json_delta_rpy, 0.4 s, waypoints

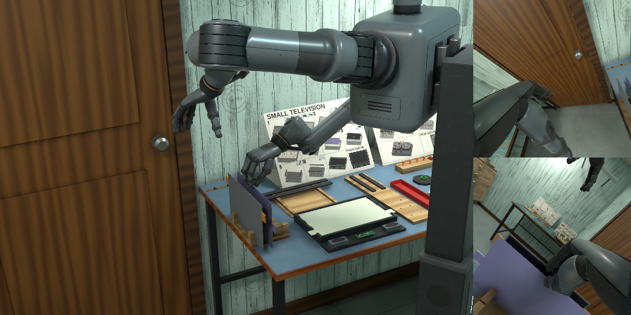R 529 -36 181, 19 32 -93, 40 84 37, 9, tips 17 34 124, 25 60 125, 6 59 125, -13 40 67. L 530 199 436, 0 1 -100, -100 0 0, 96, tips 17 13 122, 29 -106 123, 6 -107 125, -18 -107 121. Base. Camera -432 1310 968, 56 -73 -39, -81 -59 -5

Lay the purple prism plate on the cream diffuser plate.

{"right": {"position": {"x": -0.4, "y": -1.2, "z": -21.6}, "rotation": {"roll": 0.5, "pitch": -0.4, "yaw": 0.0}, "thumb": {"thumb_x": -0.1, "thumb_y": -0.2, "thumb_z": 0.5}, "index": {"index_x": -0.1, "index_y": 0.2, "index_z": 0.1}, "middle": {"middle_x": 0.0, "middle_y": 0.1, "middle_z": 0.1}, "ring": {"ring_x": 0.0, "ring_y": 0.0, "ring_z": 0.1}}, "left": {"position": {"x": -0.4, "y": -0.3, "z": 0.3}}, "base": {"forward": 0.1, "left": 0.0, "turn_left": 0.0}}
